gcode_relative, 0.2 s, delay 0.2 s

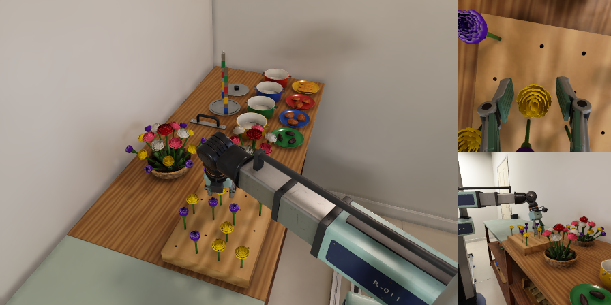R 390 582 51, 31 7 -95, 21 -98 0, 52. Camera -258 335 773, 73 25 -64, 33 -94 1

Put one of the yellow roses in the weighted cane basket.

G91 G1 X0.0 Y0.0 Z0.0 A0.0 B0.0 C0.0 S20.5
